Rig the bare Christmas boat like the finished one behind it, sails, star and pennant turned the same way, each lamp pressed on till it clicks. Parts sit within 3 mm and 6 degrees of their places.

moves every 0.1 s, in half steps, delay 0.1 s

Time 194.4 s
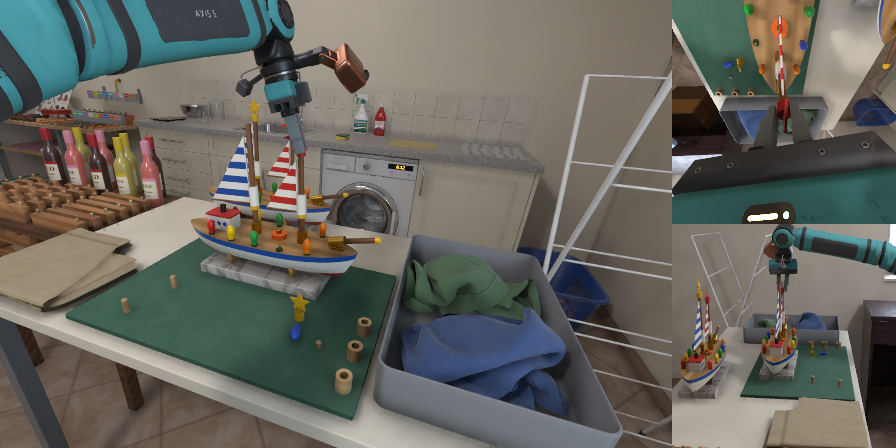C523 R485533413529596497508501600018

hold
hold
hold
R499500498500500500513
R499498498
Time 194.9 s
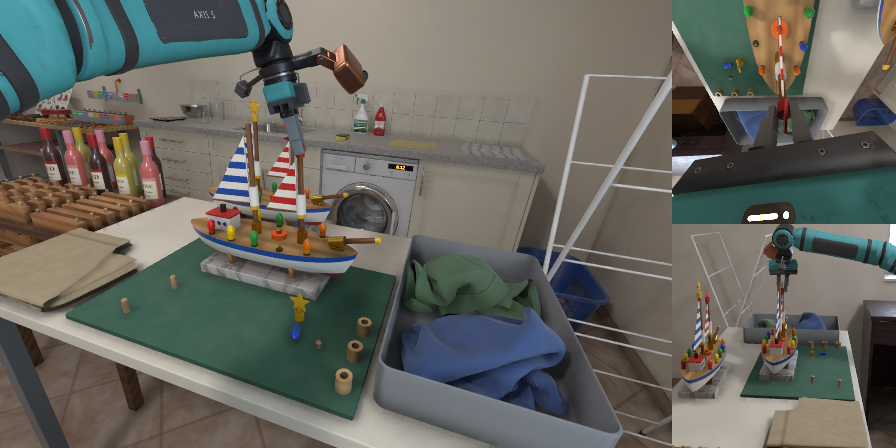C523 R484533414529596497508501600018

R499496498
hold
hold
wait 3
R496482498
R493464498
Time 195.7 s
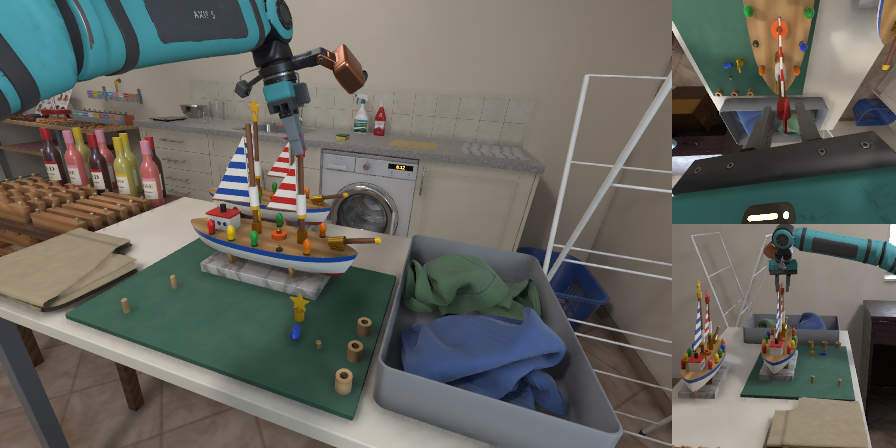C523 R484533414529596497508501600031

R490442500
R488432497
R489436481
R489454458
R494492430
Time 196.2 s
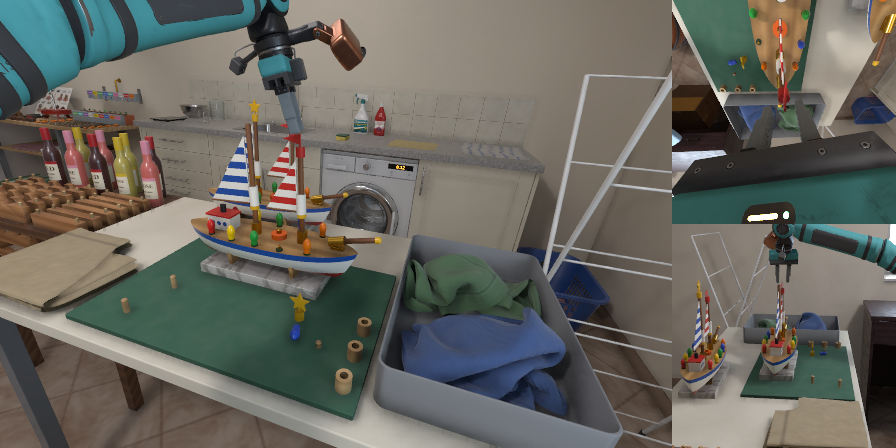C523 R482521413529596497508501600031

R495530412
R497566408501502502500
R499584414
R501598427
R503604436
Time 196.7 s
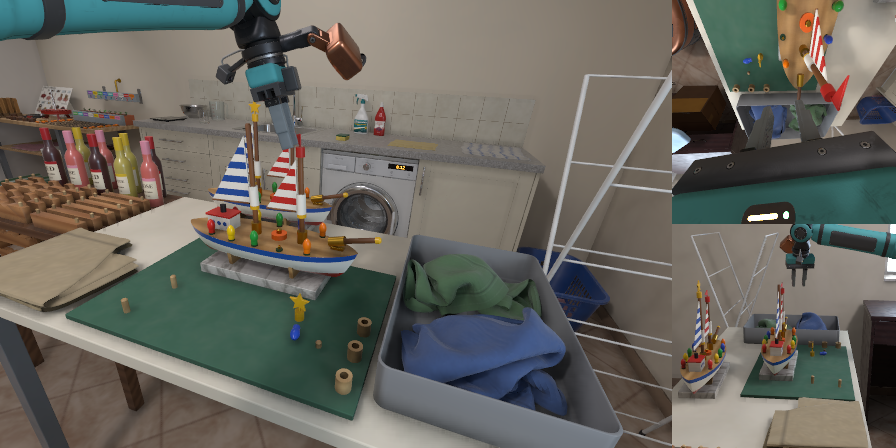C523 R481529395528596497509500600031

R504610445500500503500
R506612451
R508616460
R507616465501500502500
R509618471
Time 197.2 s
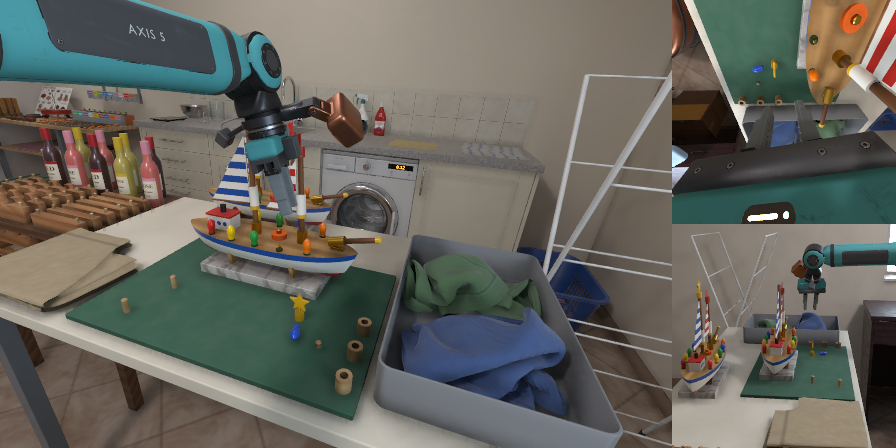C523 R482555383527596497509501600031

R511618477
R510610483
R509600488501500502500
R507574492
R505550496
